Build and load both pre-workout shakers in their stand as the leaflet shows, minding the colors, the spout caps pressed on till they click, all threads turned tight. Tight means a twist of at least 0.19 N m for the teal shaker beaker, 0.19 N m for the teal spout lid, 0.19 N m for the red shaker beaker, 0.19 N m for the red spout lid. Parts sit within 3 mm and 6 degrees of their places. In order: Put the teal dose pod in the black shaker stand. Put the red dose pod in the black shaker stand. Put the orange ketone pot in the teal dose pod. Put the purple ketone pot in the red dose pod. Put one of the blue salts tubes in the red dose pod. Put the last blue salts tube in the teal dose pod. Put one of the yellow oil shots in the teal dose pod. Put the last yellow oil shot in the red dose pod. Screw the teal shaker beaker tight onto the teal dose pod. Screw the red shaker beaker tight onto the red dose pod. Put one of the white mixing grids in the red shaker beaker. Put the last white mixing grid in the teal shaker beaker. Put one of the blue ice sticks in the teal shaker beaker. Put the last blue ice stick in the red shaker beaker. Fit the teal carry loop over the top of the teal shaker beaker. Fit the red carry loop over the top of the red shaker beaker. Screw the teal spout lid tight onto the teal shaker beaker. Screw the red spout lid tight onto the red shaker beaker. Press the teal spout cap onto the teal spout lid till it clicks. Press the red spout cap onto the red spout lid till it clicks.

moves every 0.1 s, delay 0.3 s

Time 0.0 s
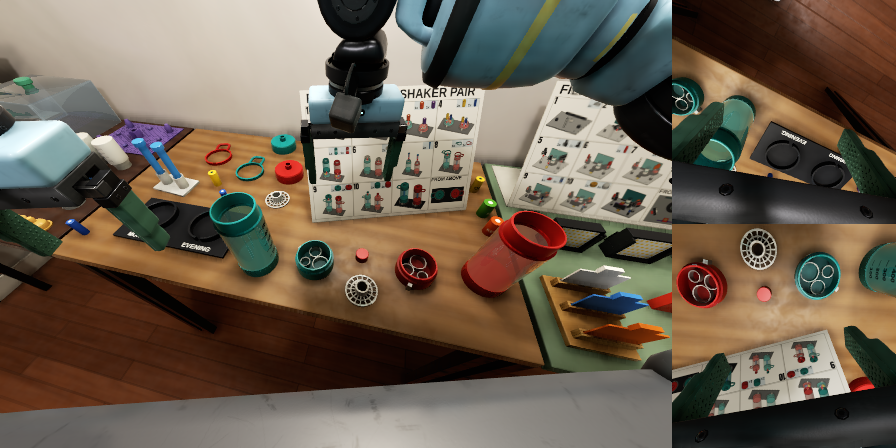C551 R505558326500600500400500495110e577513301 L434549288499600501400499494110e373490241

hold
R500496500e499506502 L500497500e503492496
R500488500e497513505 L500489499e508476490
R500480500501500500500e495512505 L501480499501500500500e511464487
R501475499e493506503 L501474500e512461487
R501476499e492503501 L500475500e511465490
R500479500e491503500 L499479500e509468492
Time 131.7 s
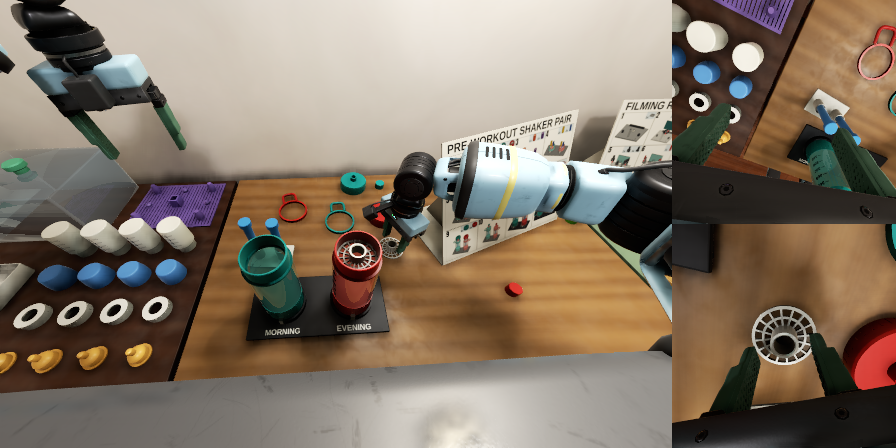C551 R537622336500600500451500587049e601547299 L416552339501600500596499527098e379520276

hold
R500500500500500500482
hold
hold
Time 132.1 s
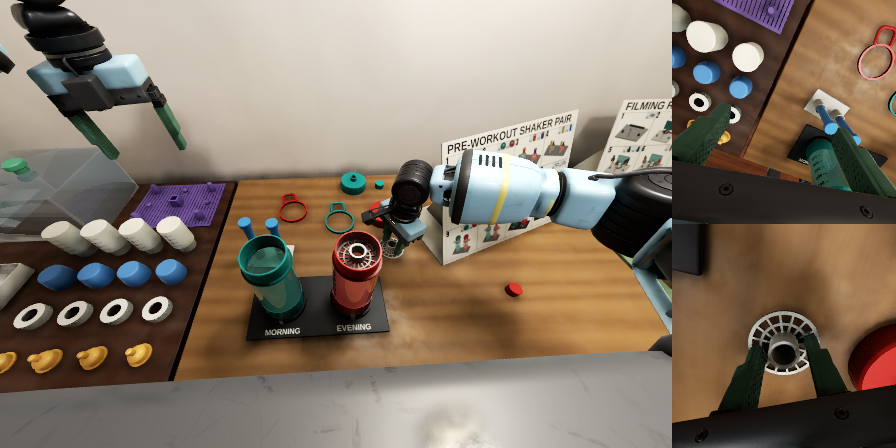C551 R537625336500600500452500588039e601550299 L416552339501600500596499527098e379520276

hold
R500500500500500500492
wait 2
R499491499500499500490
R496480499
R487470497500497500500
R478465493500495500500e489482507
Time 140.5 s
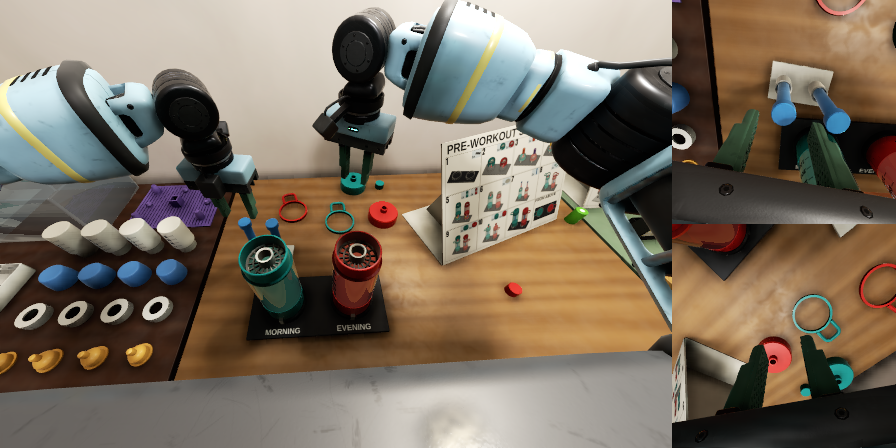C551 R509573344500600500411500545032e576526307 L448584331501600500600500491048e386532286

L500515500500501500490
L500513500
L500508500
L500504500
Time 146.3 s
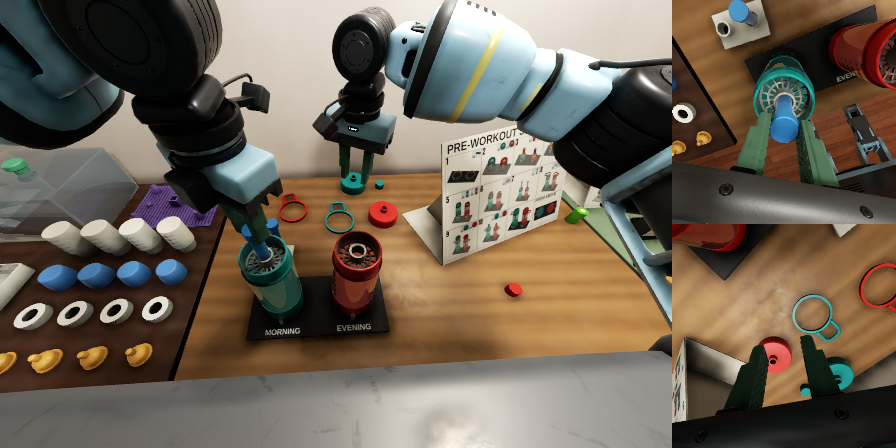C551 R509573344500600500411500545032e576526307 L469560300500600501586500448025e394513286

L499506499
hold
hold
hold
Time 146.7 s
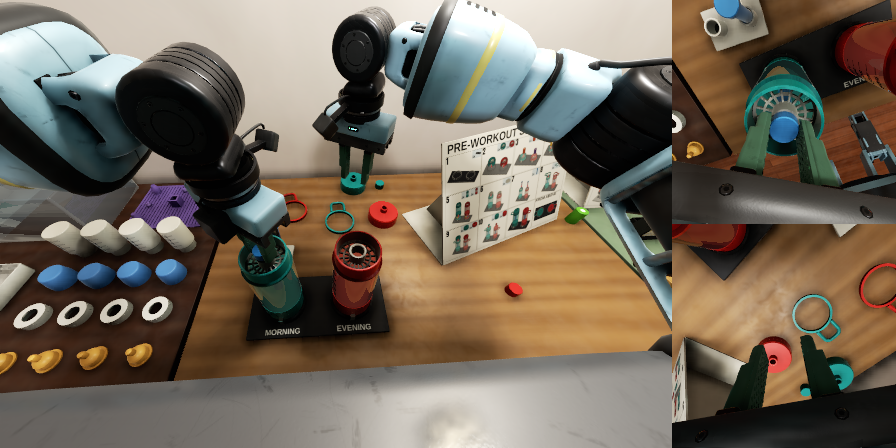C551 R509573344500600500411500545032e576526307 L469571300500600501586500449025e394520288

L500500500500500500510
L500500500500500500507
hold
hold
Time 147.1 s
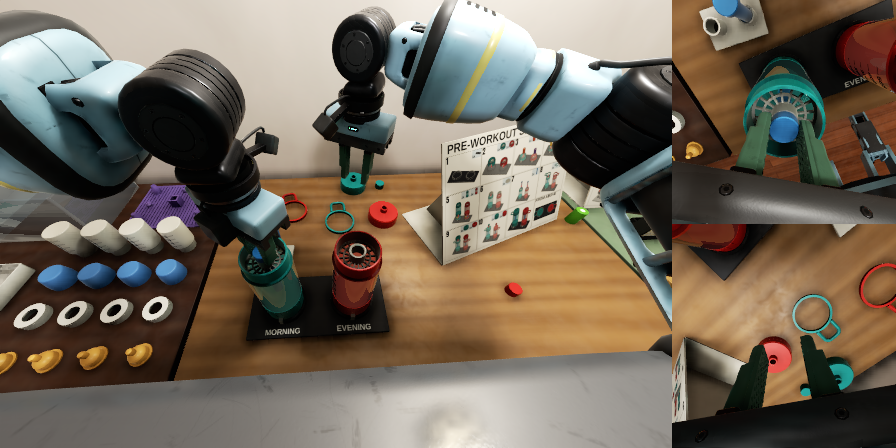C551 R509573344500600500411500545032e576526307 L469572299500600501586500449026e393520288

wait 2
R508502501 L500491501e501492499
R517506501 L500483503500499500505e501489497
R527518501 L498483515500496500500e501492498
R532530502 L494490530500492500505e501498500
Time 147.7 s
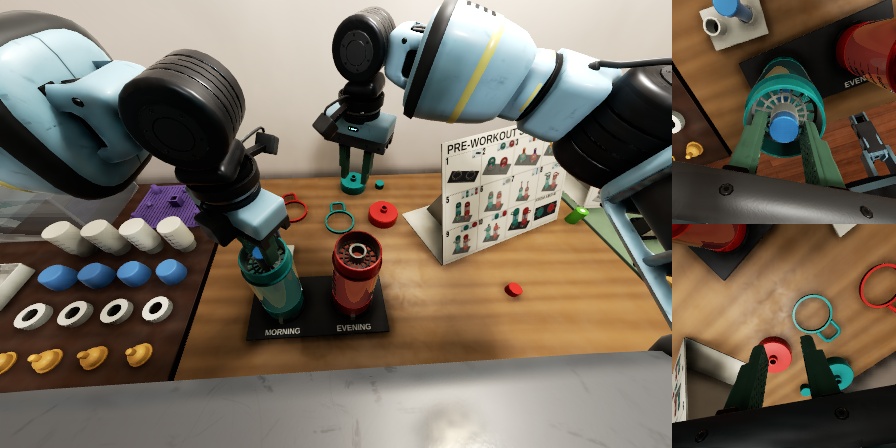C551 R509573344500600500411500545032e576526307 L469572299500600501586500449032e393520288

R532534502 L492501540500489500500e502505503
R528533502 L491511544500487500505e504507505
R520528501 L491520542500487500500
R512518501 L493523539500487500500
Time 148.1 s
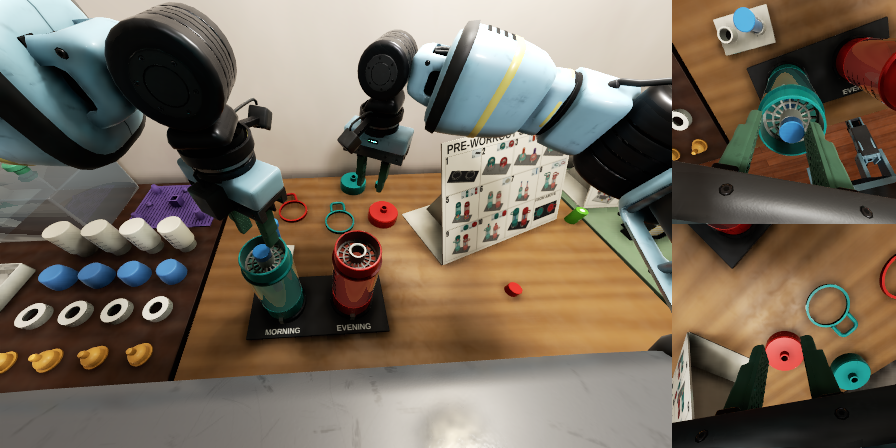C551 R519581345500600500411500545032e585530306 L468565306501600501589500454042e394517288

R505509500 L494527529500489500500
L495528520501491500500
L498524511501494500500
L500518504500497500500
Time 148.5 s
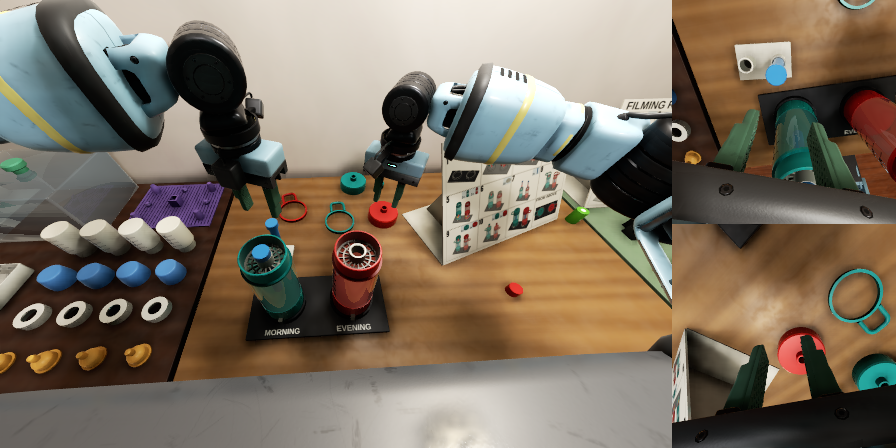C551 R528592345500600500411500545032e593536303 L464572324501600500596499472047e396521290

R500500500 L500510501
L500504500501499500500
L500500500
hold
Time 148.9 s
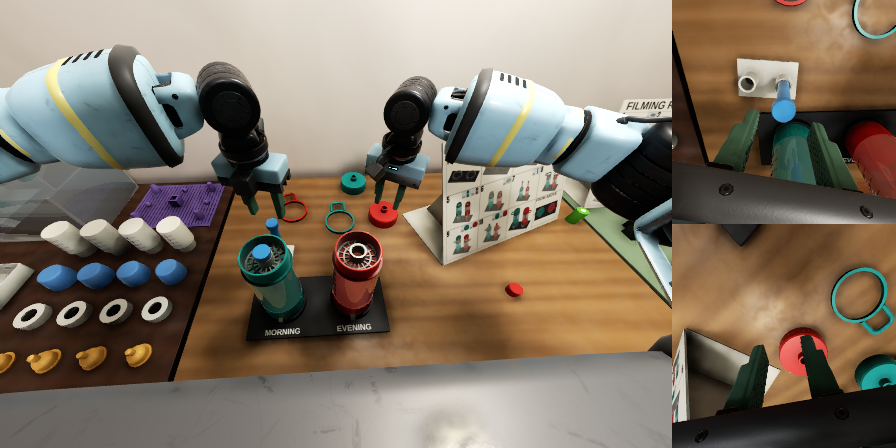C551 R529592345500600500411500545032e593537303 L463582330501600500598499482047e397527292

L500500500
L499505500e501498500
L499511500499500500500
L499514500
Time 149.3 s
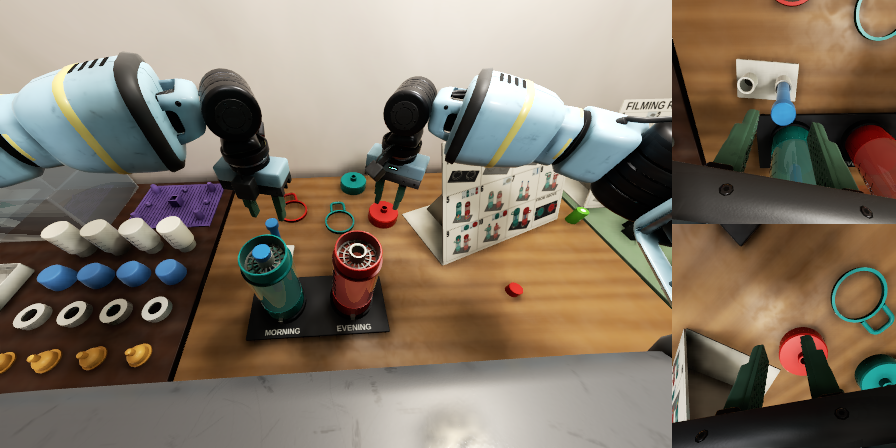C551 R529593345500600500411500545032e593537303 L463583330501600501598500483047e397528292

L500516500500500500491
L500512500
L500509500
hold
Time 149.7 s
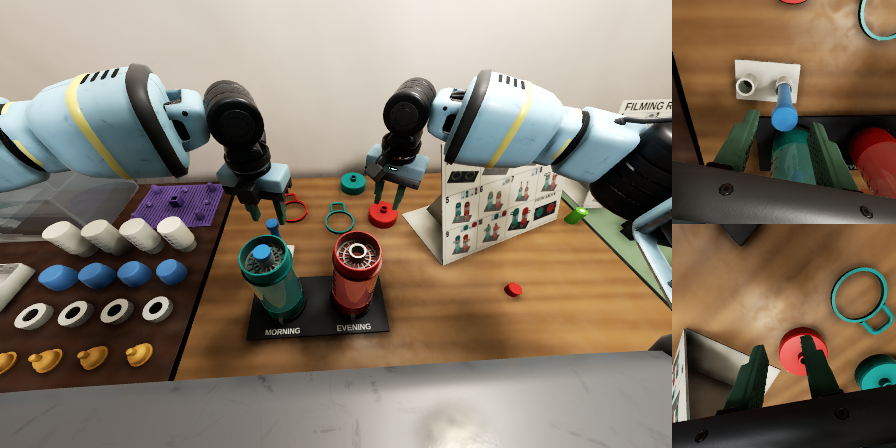C551 R529593345500600500411500545032e593537303 L463588330500600500598500483047e397529292

hold
L500500500500500500481
hold
hold
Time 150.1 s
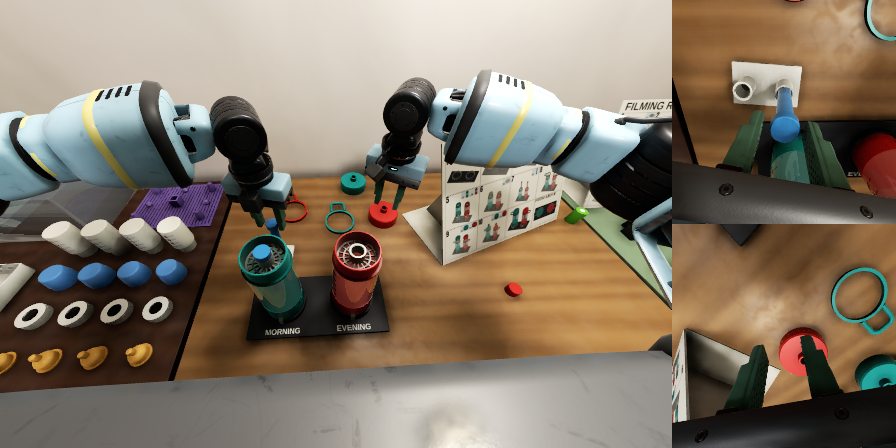C551 R529593345500600500411500545032e593537303 L463592330500600500598500483038e397531292

hold
hold
L500500500500500500490
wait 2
L500489500
L500476500
L501462500500501500500
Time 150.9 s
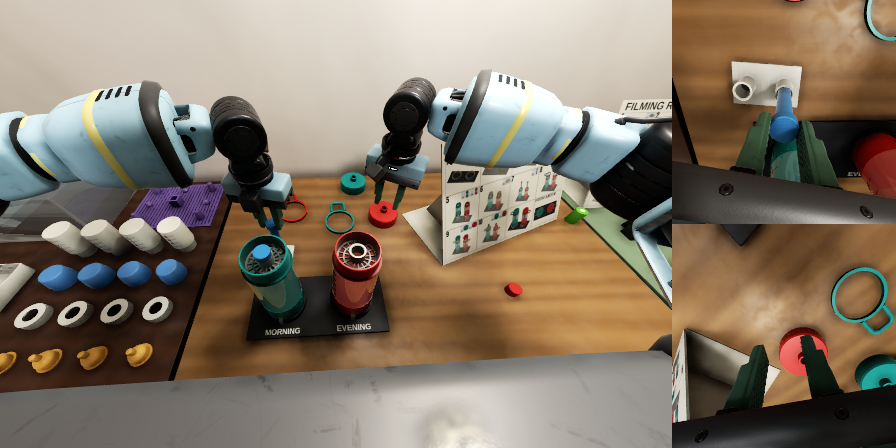C551 R529593345500600500411500545032e593537303 L463592330500600500598500483025e397531292

L504454498500503500500e503475497
L510450494500505500500
L516450489500507501500
L523453485500509501500
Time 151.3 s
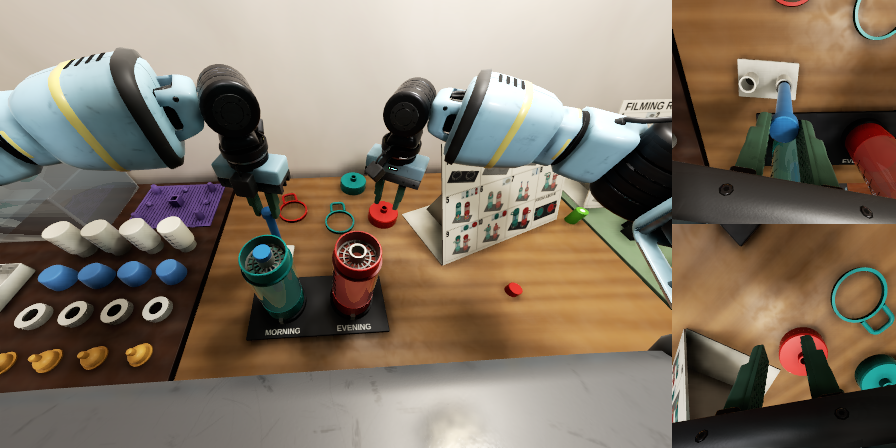C551 R529593345500600500411500545032e593537303 L463582330501600500598500482025e397527292

L529456482500510500500e520475501
L532459479499510500500e523476501
L533462478499510500500e525478501
L535466477500511500500e529479501
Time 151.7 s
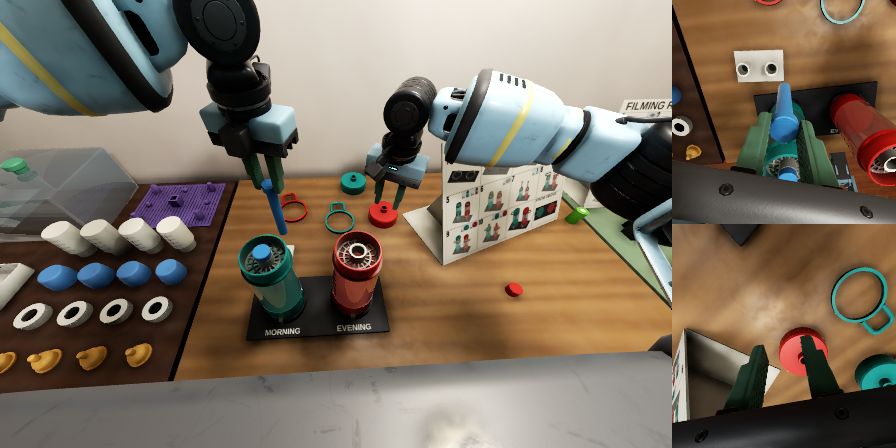C551 R529593345500600500411500545032e593537303 L471558325500600501595500470025e402516292

L537466476500511500500e531480500
L538470475500510500500e533482499
L539473475500509499500e534481497
L537484475500508500500
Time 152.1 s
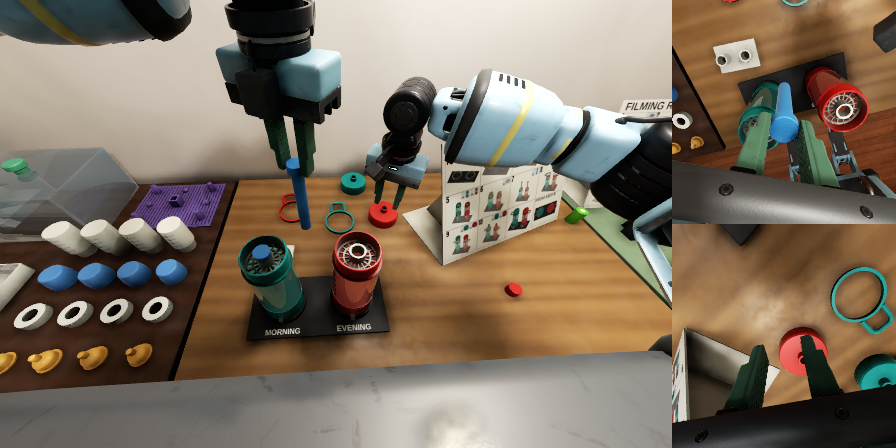C551 R529593345500600500411500545032e593537303 L486542315500600501589500455025e414506292

L533496478500506500500
L522508486500504500500
L510514494500503499500
L502511499
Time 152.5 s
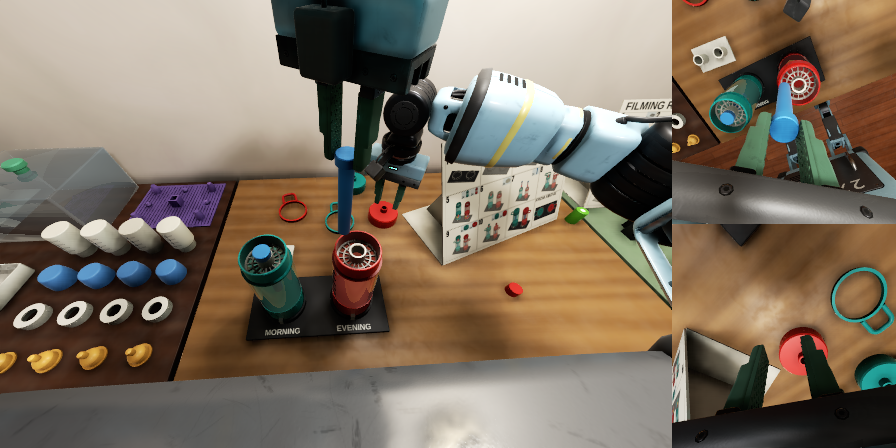C551 R529592345500600500411500545032e593537303 L501532305500600501583500445025e428498291

hold
L500500500
hold
hold
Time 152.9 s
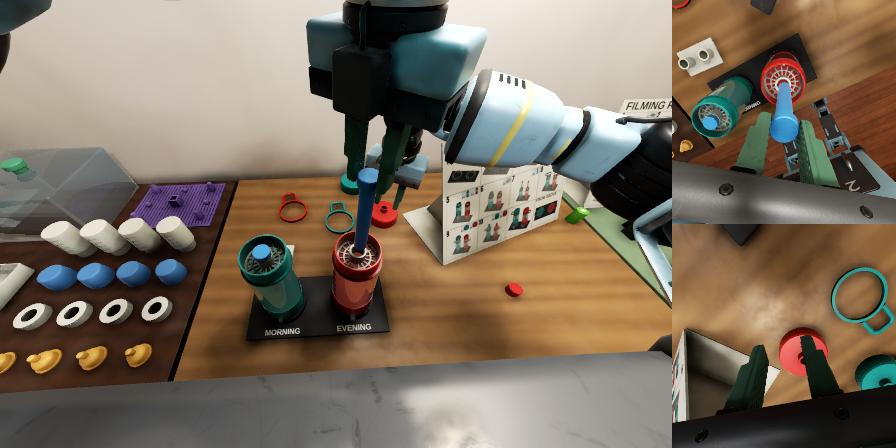C551 R529593345500600500411500545032e593537303 L507536301501600501581500441025e433500292

L499504500
L499508500500500501500
L499509501e499502501
L500509500e499500500
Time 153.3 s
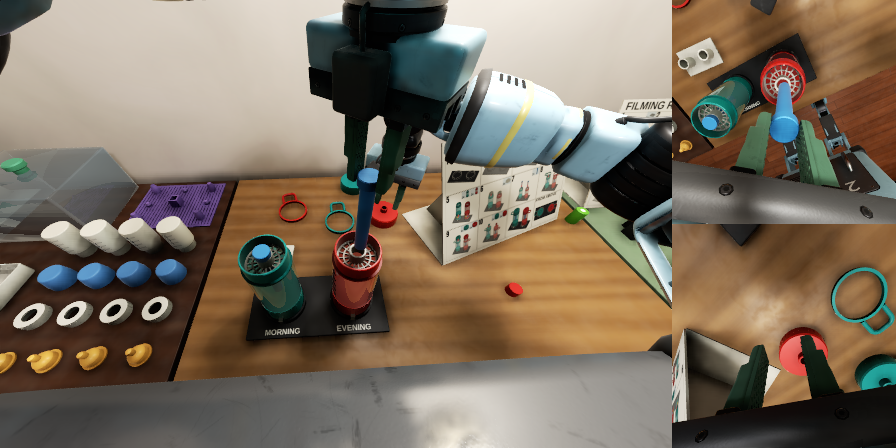C551 R529593345500600500411500545032e593537303 L507537301501600501581500441025e433500292

L500513500
L500520500
L500528500
L500533500
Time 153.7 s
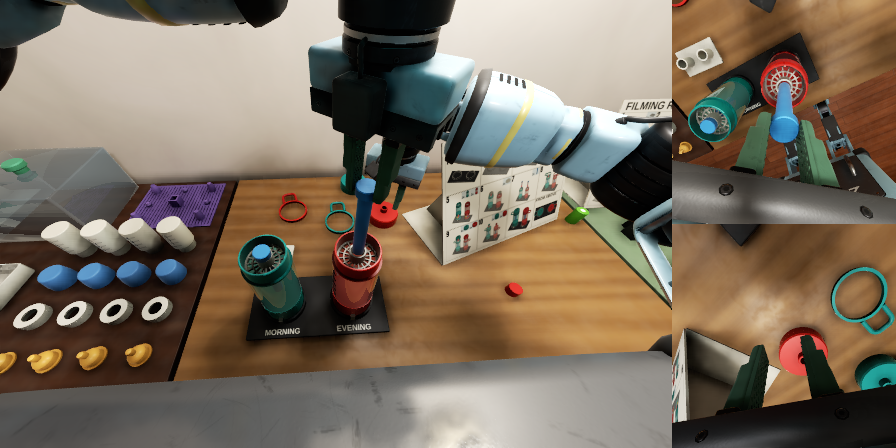C551 R529593345500600500411500545032e593537303 L507540301500600501581501441025e432501293

L500535500e498514506
L500535500e498515506
L500535500e498516506
L500534500e498517506
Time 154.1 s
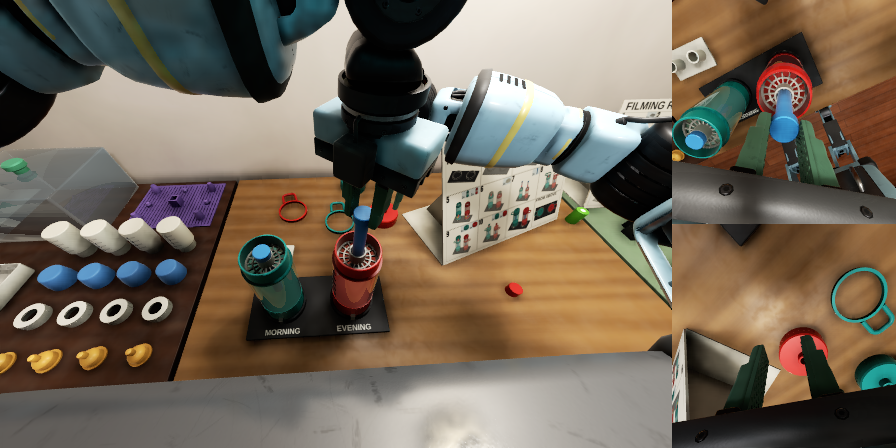C551 R529593345500600500411500545032e593537303 L507554301500600501581501441025e431506296

L500525500e499512504
L500515500e500506502
L500507500
hold
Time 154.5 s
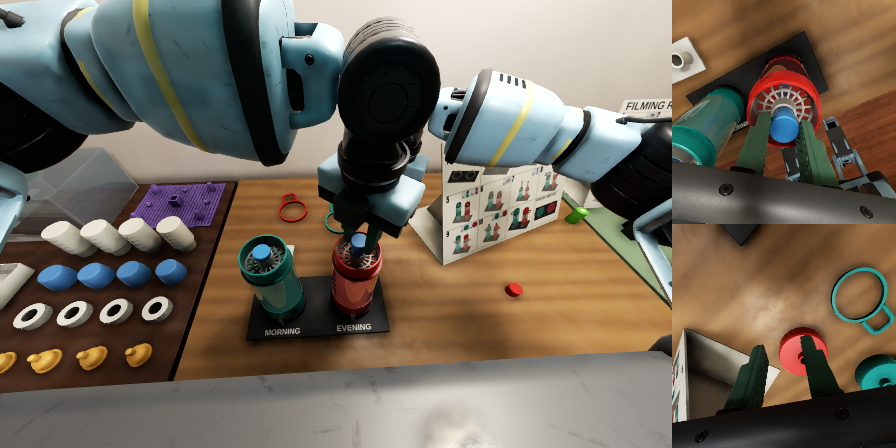C551 R529593345500600500411500545032e593537303 L507569302500600501581501441025e431513298

hold
hold
L500500500500500500510
L500500500500500500507
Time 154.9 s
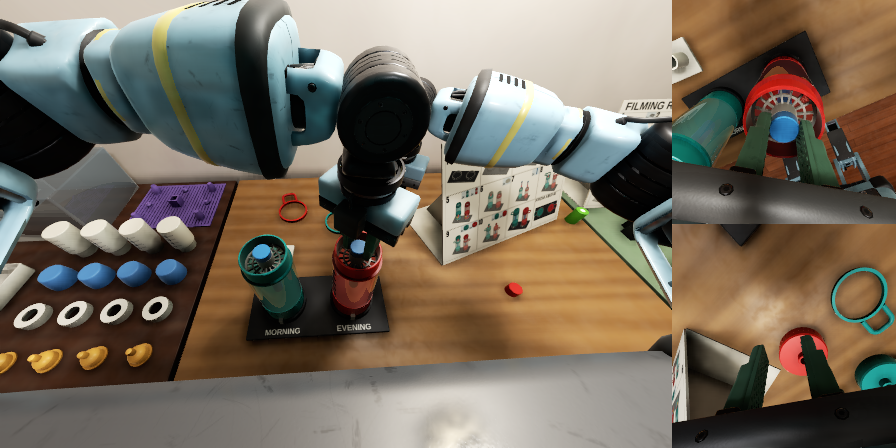C551 R529593345500600500411500545032e593537303 L507571302500600501581501441025e431515299

hold
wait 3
R495497503500500500508 L500489500500499500500
R488497506500500500531 L496478502500498500500
R480507510 L483475510500496500500
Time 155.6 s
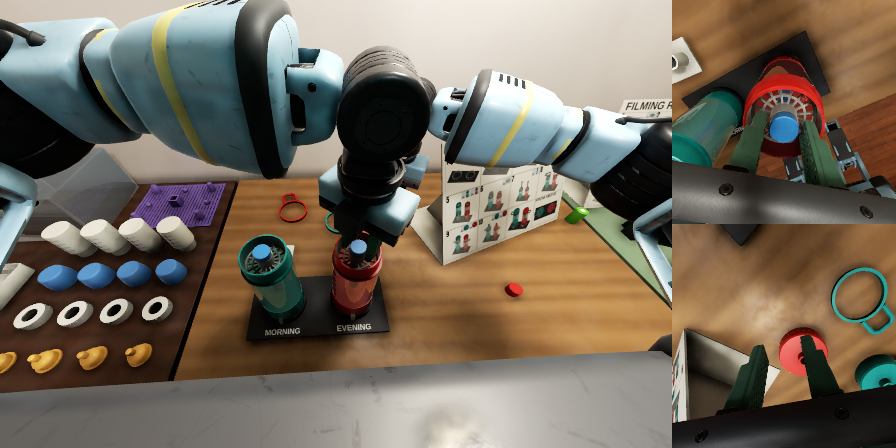C551 R529593345500600500411500545032e593537303 L507571302500600501581501441032e431515299

R474519514500501500539 L469478518500493500500
R471528516e467511509 L459484524500490500500e463494492
R471531517500501500533 L454491526500488500500e462496490
R471532516501501500500 L453496526500487500500
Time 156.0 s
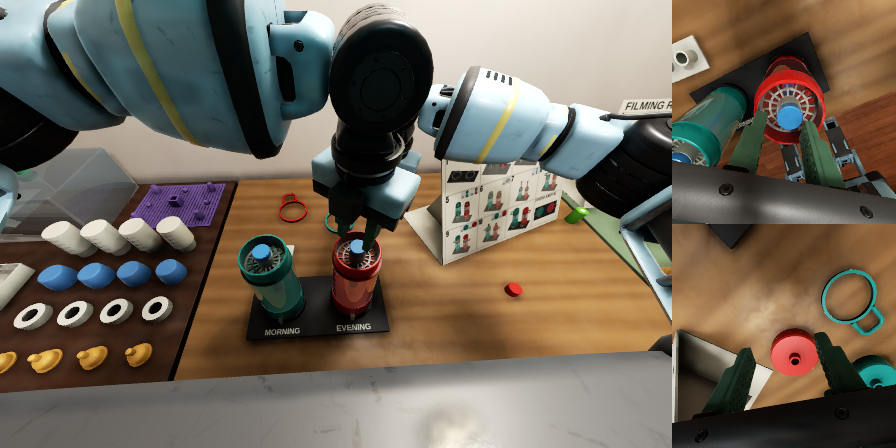C551 R525592347500600500411500545058e588537305 L505565303500600501582501443032e428512298

R472533515501501500500 L453498526500486500500
R476530513501501500500 L453500526500485500500
R481527511 L453502527500485500500e469506488
R488521507 L453504527500485501500e473505488
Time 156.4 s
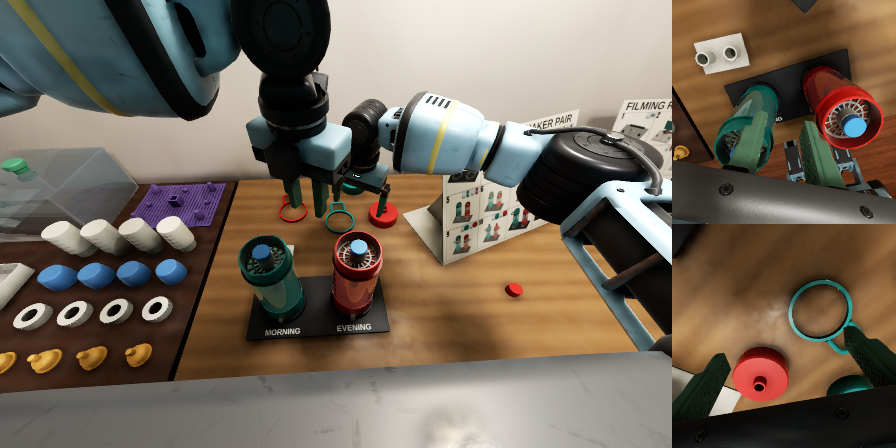C551 R511606354500600500411500546110e573543309 L485559314500600501591500459032e411511294

R493516504 L453504527500485501500e475506488
L453507526500486500500e477508489
R500503501500501500500 L455510526500488500500e480509490
L459513524500489500500e484509492
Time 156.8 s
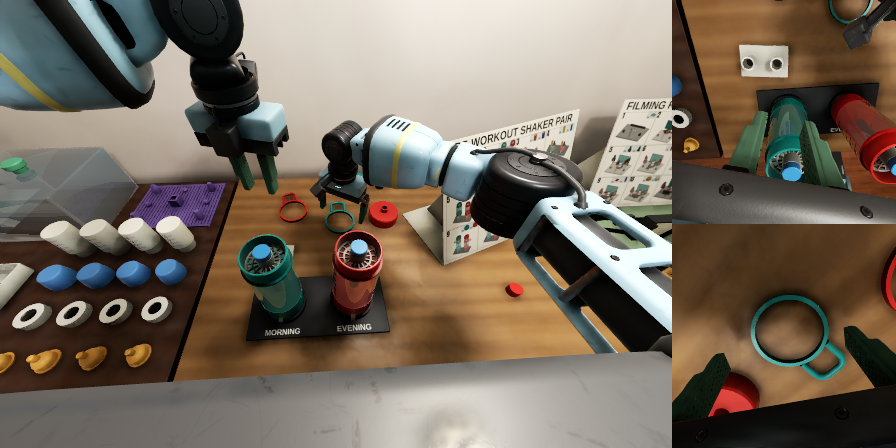C551 R503617359501600500412500547110e560550309 L464559325500600500598500480032e398514289

L465517520500491500500
R500499500 L477517513501494501500
L488516507501497501500
L496510502
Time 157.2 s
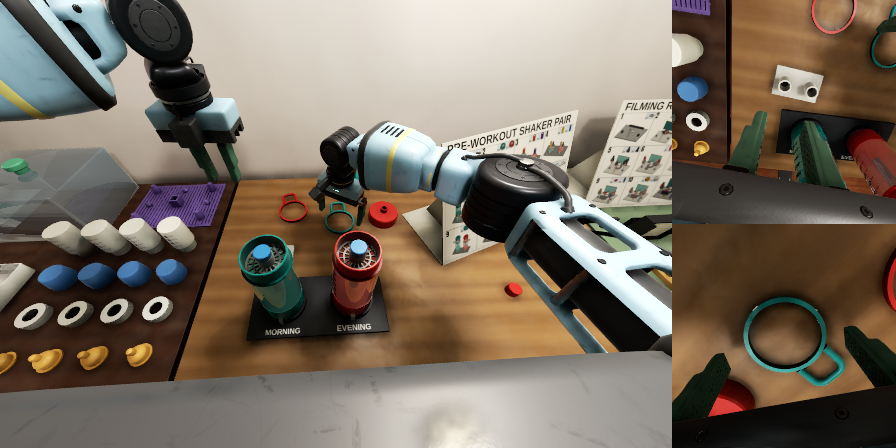C551 R502620360501600501412500548110e558552309 L444564337501600500600499500032e389519285

hold
hold
hold
R499505500
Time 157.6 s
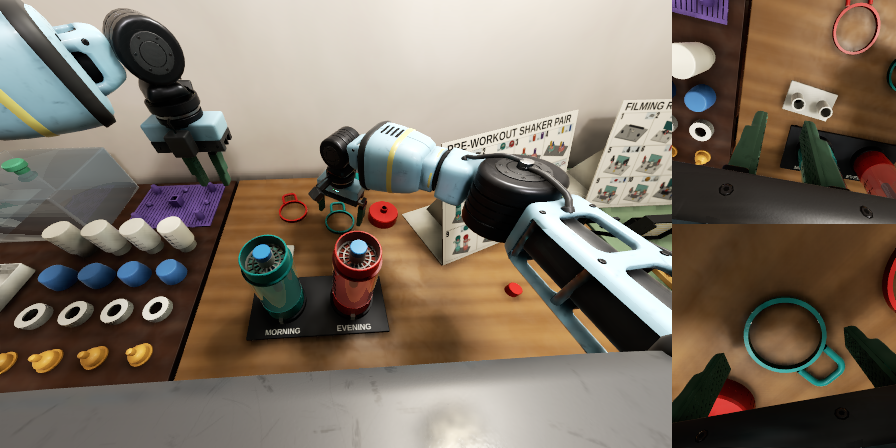C551 R502620360501600501412500548110e558551309 L437570341500600500600500506032e386522284

R499510500
R499513500
R500514500500500500488
R500512500
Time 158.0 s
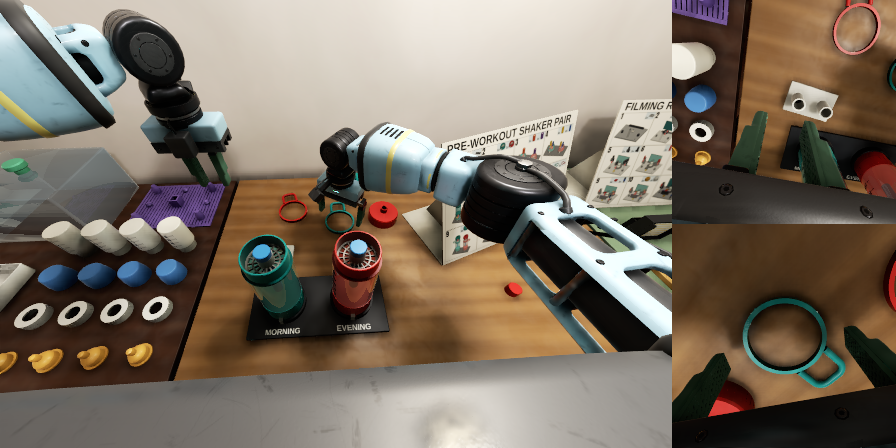C551 R502621360501600501412500548110e558552308 L437571340500600501600500505032e386522284

R500508501
hold
hold
R500500500500500500482
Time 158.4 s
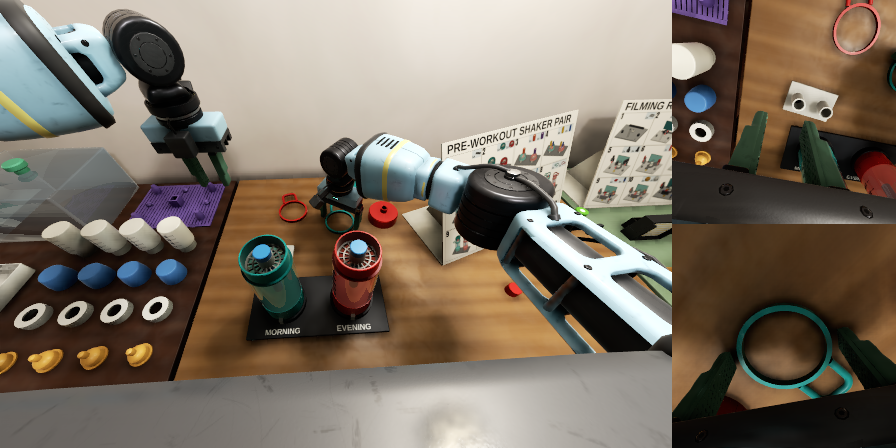C551 R502626360501600500412500548098e556555308 L437571340500600501600500505032e386522284

hold
hold
hold
R500500499500500500492
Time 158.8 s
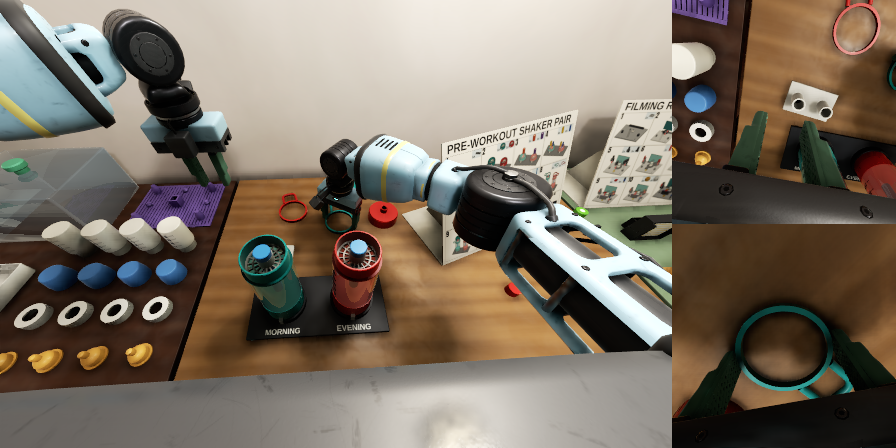C551 R502627360501600501412500548086e556556308 L437571340500600501600500505032e386522284

hold
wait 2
R500490500500499500490
R500479500500497500500
R500466499500492500500e508479504
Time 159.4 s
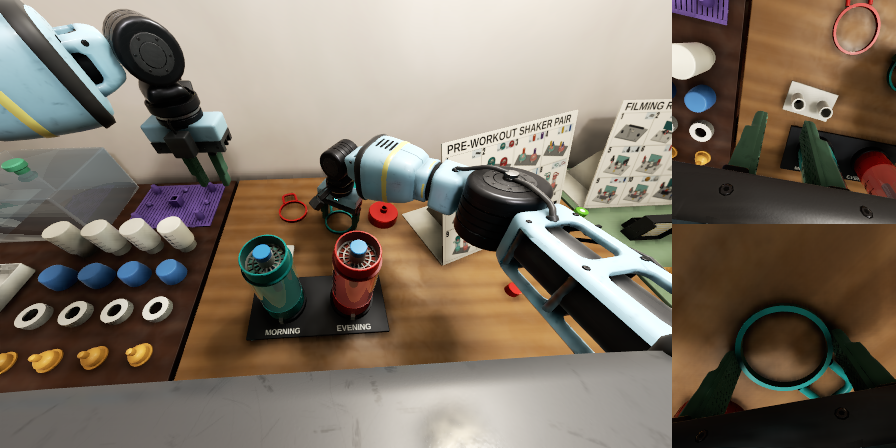C551 R502627360501600501412500548085e556556308 L437571340500600501600500505032e386522284

R499458496500487500500e509475504
R496453493500484500500e508474502
R494451489499481500500e506474501
R492453484499478500500e505475501
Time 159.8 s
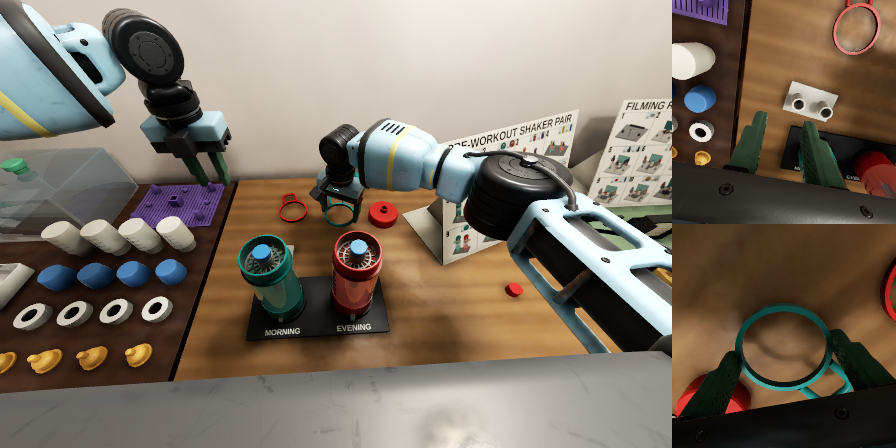C551 R502616359501600501408500540085e558550309 L437570340500600501600500505032e386522284

R490455480499477500500
R488458475500476500500
R486461471500475500500
R484466467500475499500
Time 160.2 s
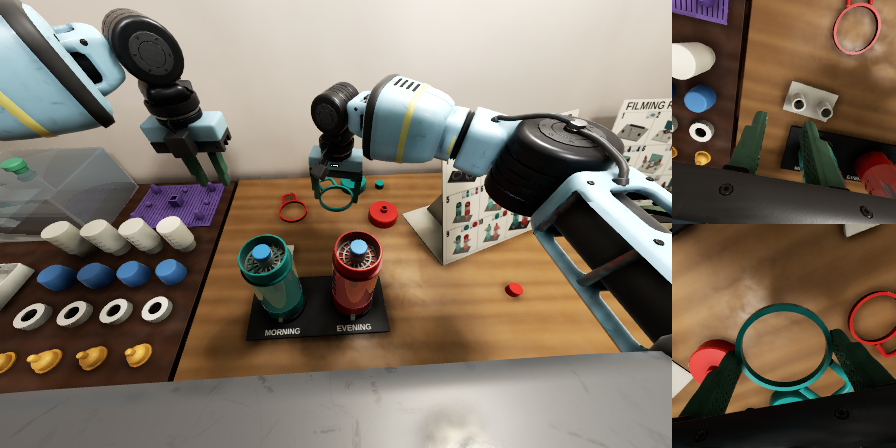C551 R499595354500600501401500511085e562539309 L437570340500600501600500505032e386522284

R481470464499474499500
R479476461499474500500e492485498
R479479459499475500500e490487498
R478481458500476500500e487489498
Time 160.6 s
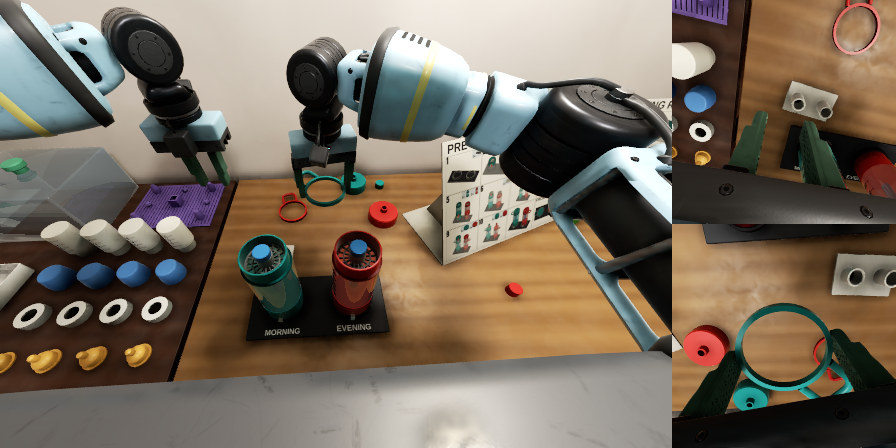C551 R493580342500600501403500478085e562530309 L437570340500600501600500505032e386522284

R478484457500477500500e486489497
R478486457499478500500
R477487456499479500500
R479495460499483500500 L500502500
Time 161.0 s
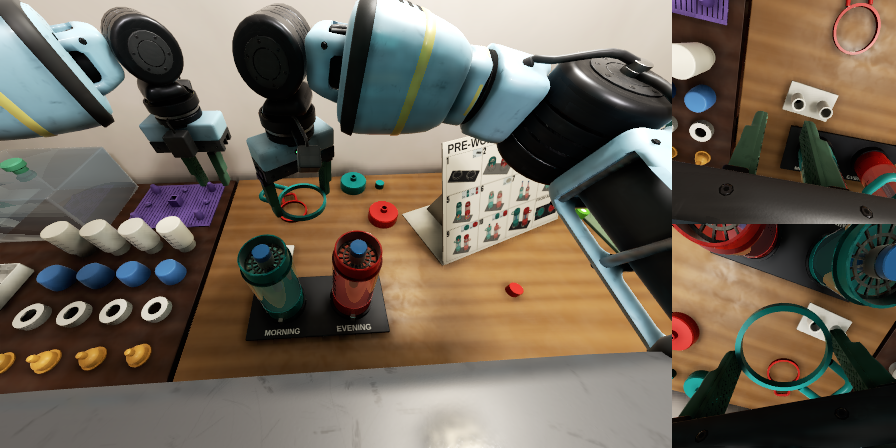C551 R483569322500600501421501439085e558525308 L437570340500600501600500505032e386522284

R482498466500487500500
R488505476500491500500
R493509486500495500500
R497508495
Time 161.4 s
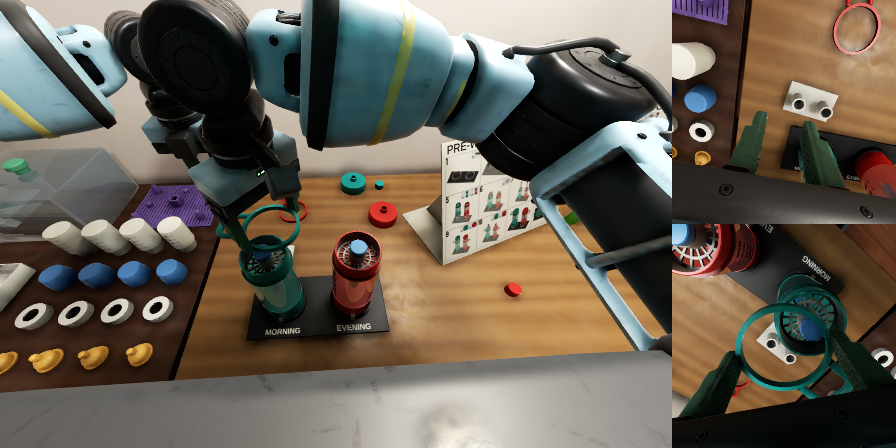C551 R473566305500600500441500419085e550522307 L437571341500600501600500505032e386522284

R499503499500499501500
hold
R501500500500500500500
hold
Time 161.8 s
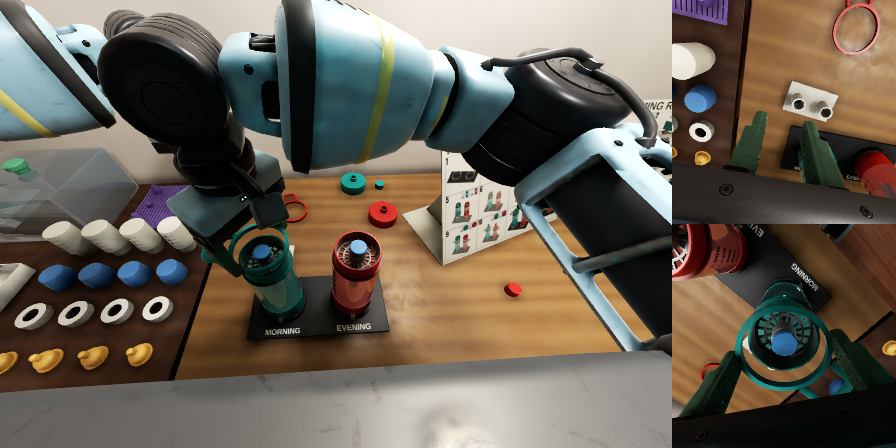C551 R470569299500600501447500415085e546524306 L437571341500600501600500505032e386522284

R500506501
R499511501499500499500
R500512501
R500509501
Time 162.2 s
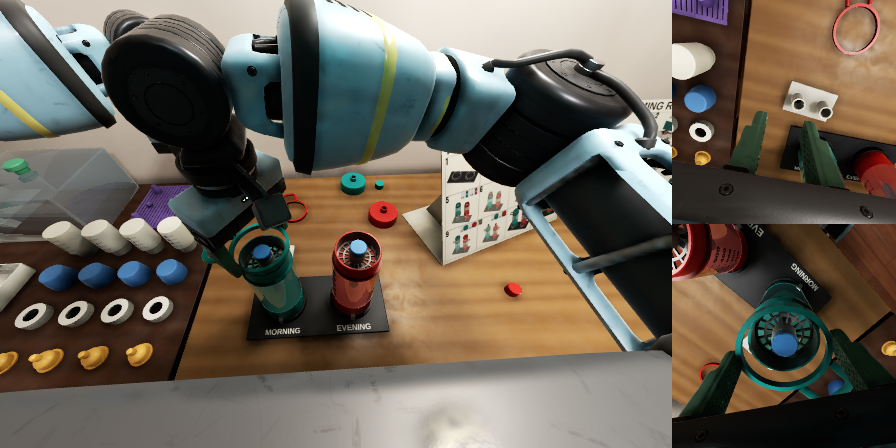C551 R470569299500600501447500415085e546524307 L437571341500600501600500505032e386522284

R500510500
R500513500
R500514500e502504501
R500513500
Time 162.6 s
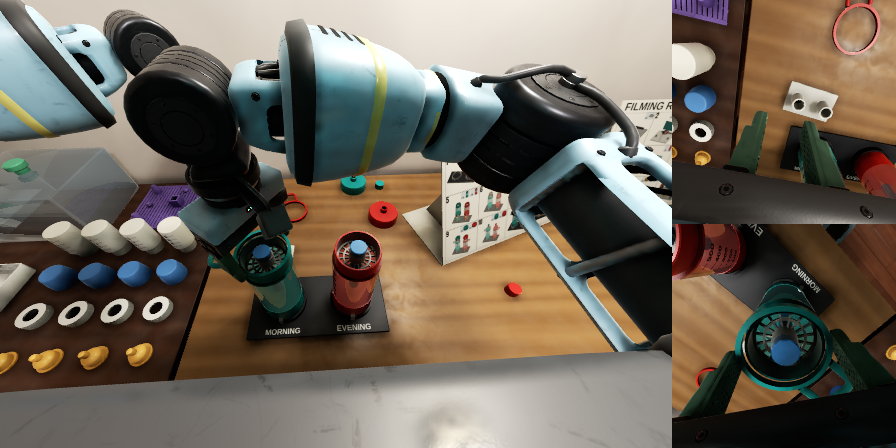C551 R470573299501600500447500415085e546527307 L437571341500600501600500505032e386522284

R500507500
hold
hold
R500501500500499500513
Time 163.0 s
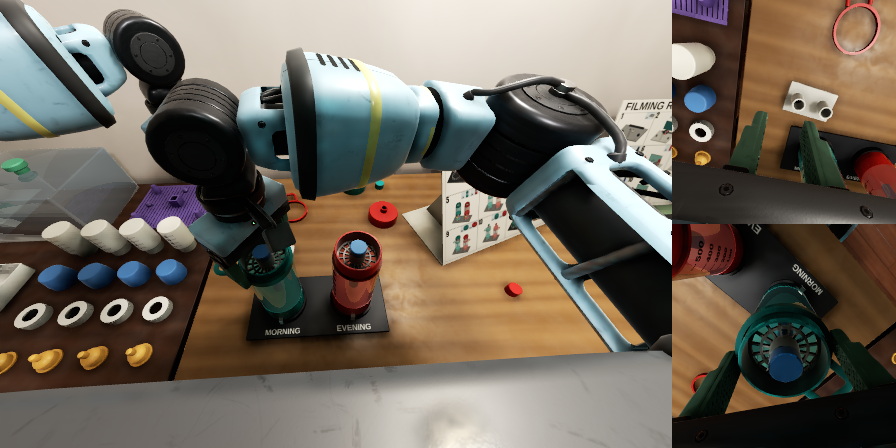C551 R470579299501600500447500415085e546529307 L437571341500600501600500505032e386522284

hold
hold
hold
hold
hold
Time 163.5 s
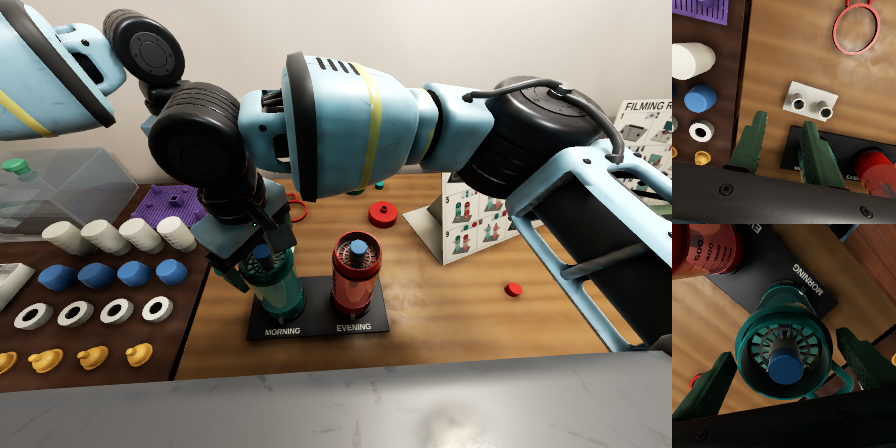C551 R470579299501600500448500414098e546529307 L437571341500600501600500505032e386522284

R500489500 L505499506500498500511
R501477501 L511500512500496500539
R508468506 L518513519500493500500
R517466513 L522528524500490500540
R528473522 L524538527500487500532e529516520
R537484530500501500500 L524541527500486500525e532515519
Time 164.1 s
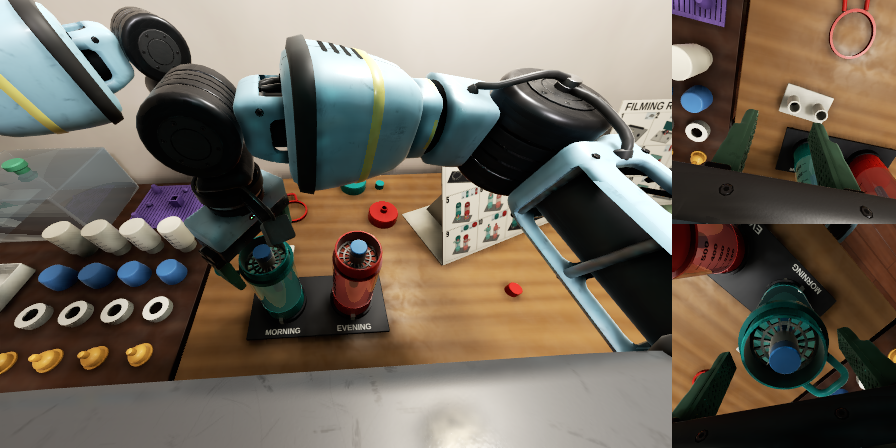C551 R470575299501600500448500414098e547527307 L440570343500600501600500508056e389522286

R542493532 L524542526500485500500
R543496533e540500500 L523542525501485500500
R542500533e537503499 L522544524501485500500
R541501533e535503497 L521542524501486500500
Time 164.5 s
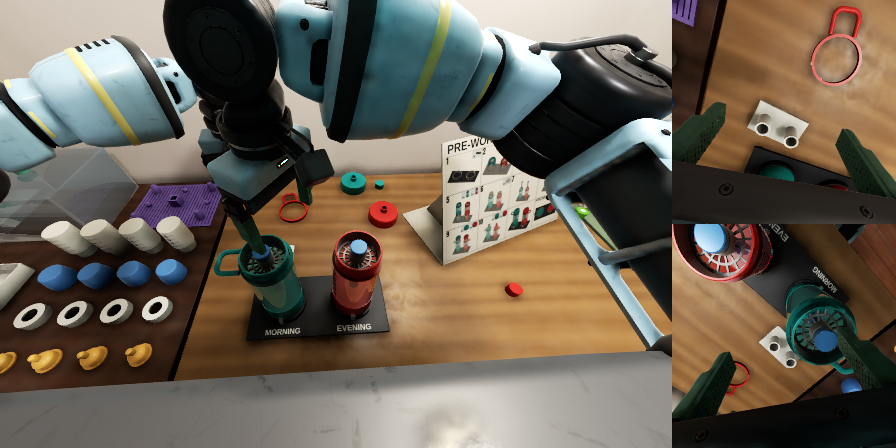C551 R482563308500600500448500415098e557522307 L449585354500600500597500526110e402528294

R541502533 L519540522501488500500
R542503534501500500500 L517536519501490500500
R542508533 L511531512501493500500
R540508532 L506521507501496500500
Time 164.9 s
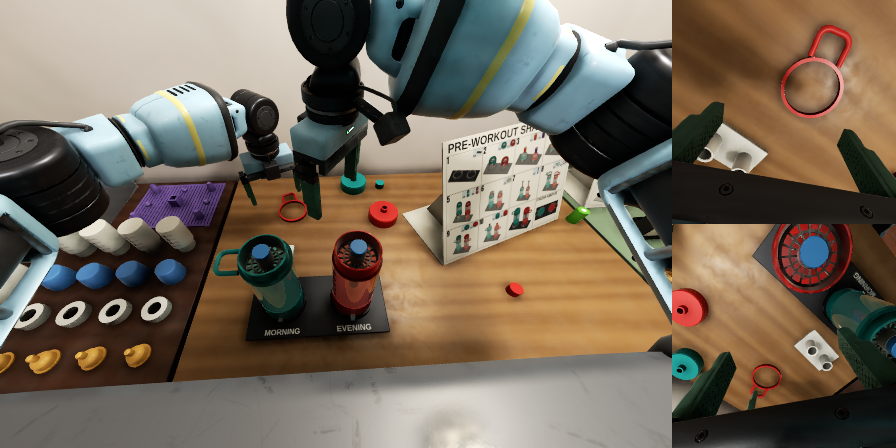C551 R498562320500600500447500415098e574523307 L458601363500600500589500545110e418539301

R536512529 L502511503
R530516524 L501503501
R521517516
R511515509
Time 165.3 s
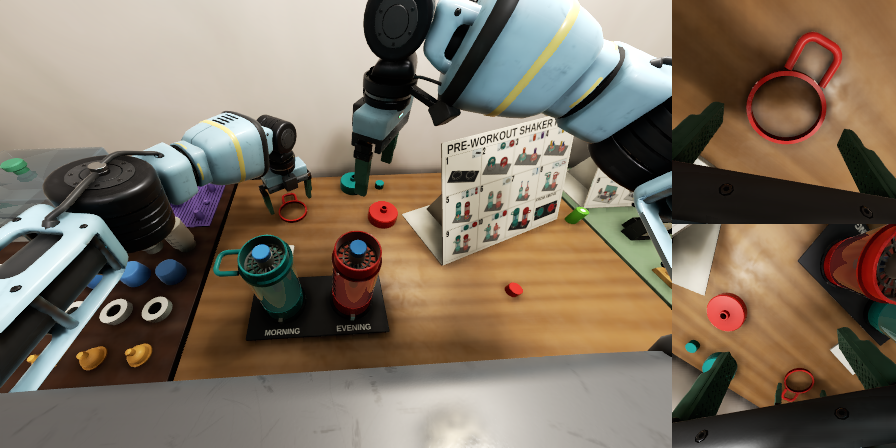C551 R519565337500600500448500415098e586527305 L464616371500600500582500557110e432548302

R504509504
hold
hold
hold
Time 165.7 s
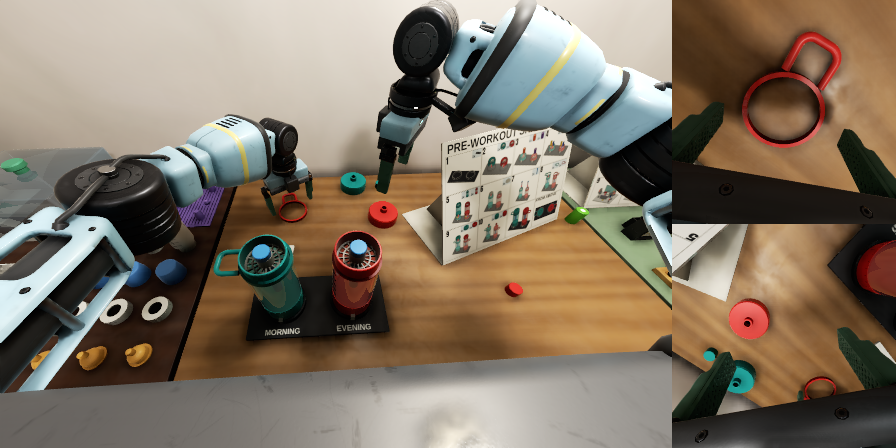C551 R528572345500600500448500415098e591531304 L464617371500600501582499557110e433549302

L499505500
L499511500
L499514500
L500513501500500500489
